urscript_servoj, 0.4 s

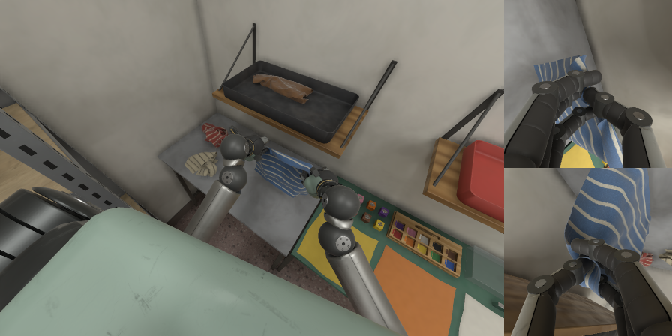R joints 6 15 -44 127 33 -75 -131, 524 -28 284, 72 25 -65, -63 63 -45, 0, tips 0 -3 143, 23 -9 142, 0 12 150, -23 -4 144. L joints 0 2 -14 126 30 -78 129, 572 183 286, 72 -6 -69, 55 -54 63, 0, tips 0 3 141, 23 5 142, 0 -10 150, -23 10 142. Torso joints 838. Base. Head 23 54. Camera 120 28 814, 53 22 -81, 39 -92 0
servoj([0.1116, 0.2549, -0.7721, 2.2209, 0.5818, -1.3101, -2.2880]) # right
rq_move(255) # right
set_thumb([0.000, -0.003, 0.143]) # right
set_index([0.023, -0.009, 0.142]) # right
set_middle([0.000, 0.012, 0.150]) # right
set_ring([-0.023, -0.004, 0.144]) # right
servoj([0.0031, 0.0297, -0.2478, 2.2052, 0.5180, -1.3693, 2.2476]) # left
rq_move(255) # left
set_thumb([0.000, 0.003, 0.141]) # left
set_index([0.023, 0.005, 0.142]) # left
set_middle([0.000, -0.010, 0.150]) # left
set_ring([-0.023, 0.010, 0.142]) # left
set_torso([0.838])
set_base([0.000, 0.000, 0.0000])
set_head([0.3971, 0.9499])

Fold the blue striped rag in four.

servoj([0.1623, 0.3074, -0.8608, 2.2637, 0.6398, -1.4204, -2.2292]) # right
set_thumb([0.000, 0.014, 0.133]) # right
set_index([0.023, -0.010, 0.141]) # right
set_middle([0.000, -0.010, 0.141]) # right
set_ring([-0.023, -0.009, 0.141]) # right
servoj([-0.0299, 0.0388, -0.2268, 2.2636, 0.5246, -1.4590, 2.2351]) # left
set_thumb([0.000, -0.008, 0.135]) # left
set_middle([0.000, 0.009, 0.141]) # left
set_head([0.3946, 0.9482])
